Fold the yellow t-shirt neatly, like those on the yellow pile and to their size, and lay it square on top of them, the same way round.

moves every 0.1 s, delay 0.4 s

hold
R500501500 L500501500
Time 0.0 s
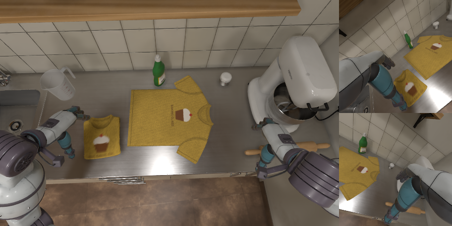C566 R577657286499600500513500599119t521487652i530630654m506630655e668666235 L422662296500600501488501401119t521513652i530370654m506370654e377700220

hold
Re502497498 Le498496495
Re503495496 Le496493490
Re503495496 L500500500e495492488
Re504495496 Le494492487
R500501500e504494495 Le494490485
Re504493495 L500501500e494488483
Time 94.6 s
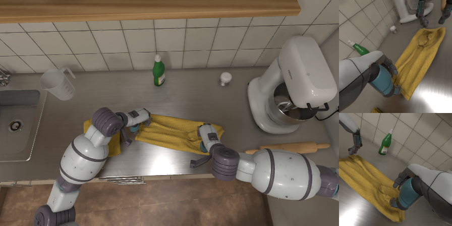C566 R539708307495599511495488599037t521529654i530587655m506587655e656647242 L469715323498600497430496429038t521471653i530413655m506413654e393711226

R502495509505492501500 L499502496500516499500
R502494509505492502500 L498502496500516499500
R502495509505492502500e510502492 L498502496500516499500
R503495509506491502500 L499501497500516499500
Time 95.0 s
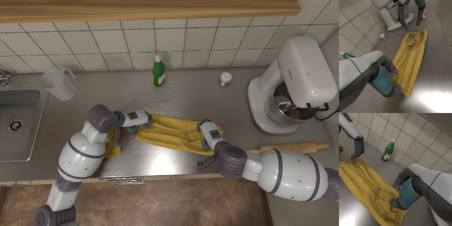C566 R540705311492598519483480596037t521529654i530587655m506587655e660648238 L468715321498600498414497448038t521471653i530413655m506413654e393711227

R503494509506491501500 L498501496500516500500
R503495509505492501500 L499501496500516500500
R502495509505492502500 L499501496500516499500
R502495509506492502500 L498502496499516499500
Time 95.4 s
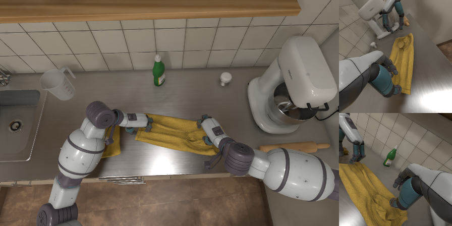C566 R540703315487596525471472591037t521529654i530587655m506587655e664650235 L468716319500600499404499471038t521471653i530413655m506413654e395712228

R503494509506492501500 L498502497499515500500
R502495508505492501500 L499501497500514500500
R502496507504493501500 L499500497500513500500
R502497505503495501500 L499500498500510500500
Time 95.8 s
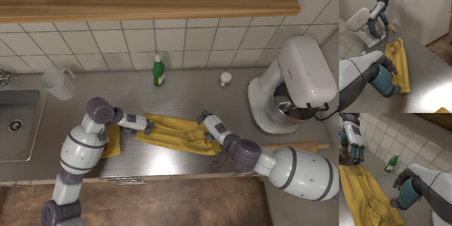C566 R541700320482593531460464585037t521529654i530587655m506587655e668652232 L467717317501600500400501495038t521471653i530413655m506413654e398712231

R501497504502496501500 L499501498500507500500e501496503
R501499503502497501500 L499501498500505500500
R500499502 L499500499500503500500e497493501
R500500501 Le497494500
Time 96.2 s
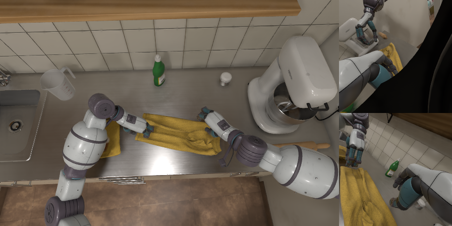C566 R542698323478591535452459578037t521529654i530587655m506587655e670652230 L467717316501600500401501514038t521471653i530413655m506413654e400712234

hold
hold
hold
hold
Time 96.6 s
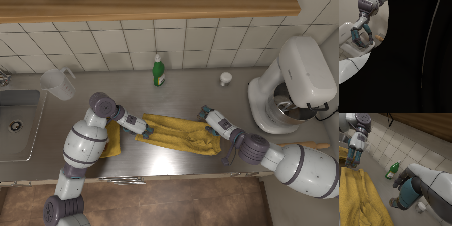C566 R542697324477590536450457575037t521529654i530587655m506587655e671653230 L466717316501600500402501520038t521471653i530413655m506413654e399710235

L501500500e493489499
Le486478497
Le485474496
L499500500500500500500e487475496
L499500500e488476496
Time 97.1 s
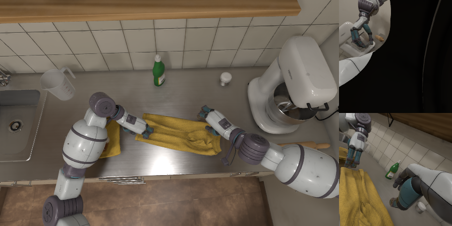C566 R542698324477590536450457576037t521529654i530587655m506587655e671653230 L467717316501600500402501520038t521471653i530413655m506413654e398708234

Le489478496
Le490477497
Le491477497
Le492478497
